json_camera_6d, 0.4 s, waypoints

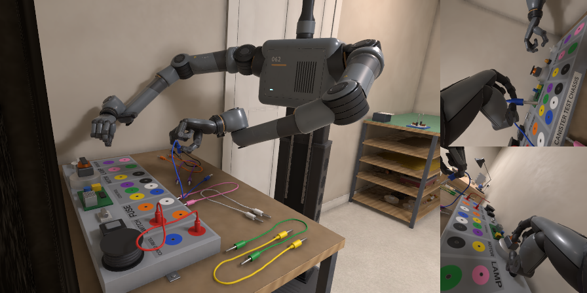R -406 -3 941, 3 97 -24, 8 -24 -97, 9, tips 17 28 108, 26 64 109, 6 44 75, -13 40 67. L -134 6 831, -50 79 -35, 81 57 13, 0, tips 15 -34 108, 25 -55 109, 6 -45 63, -14 -43 56. Base. Camera 408, 4 -96 -28
{"right": {"position": [-0.406, -0.003, 0.941], "rotation": [0.997, -0.006, 0.083, 0.079, -0.240, -0.968], "gripper": 0.009, "thumb": [0.017, 0.028, 0.108], "index": [0.026, 0.064, 0.109], "middle": [0.006, 0.044, 0.075], "ring": [-0.013, 0.040, 0.067]}, "left": {"position": [-0.134, 0.006, 0.831], "rotation": [-0.305, 0.214, 0.928, 0.811, 0.569, 0.135], "gripper": 0.000, "thumb": [0.015, -0.034, 0.108], "index": [0.025, -0.055, 0.109], "middle": [0.006, -0.045, 0.063], "ring": [-0.014, -0.043, 0.056]}, "base": [0.000, 0.000, 0.000]}

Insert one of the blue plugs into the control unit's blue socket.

{"right": {"position": [-0.406, -0.004, 0.941], "rotation": [0.997, -0.006, 0.083, 0.079, -0.240, -0.967], "gripper": 0.009, "thumb": [0.017, 0.028, 0.107], "index": [0.025, 0.064, 0.109], "middle": [0.006, 0.044, 0.075], "ring": [-0.013, 0.040, 0.067]}, "left": {"position": [-0.175, 0.021, 0.793], "rotation": [-0.229, 0.443, 0.867, 0.769, 0.629, -0.119], "gripper": 0.000, "thumb": [0.018, -0.043, 0.104], "index": [0.024, -0.048, 0.104], "middle": [0.006, -0.045, 0.063], "ring": [-0.013, -0.042, 0.057]}, "base": [0.000, 0.000, 0.000]}
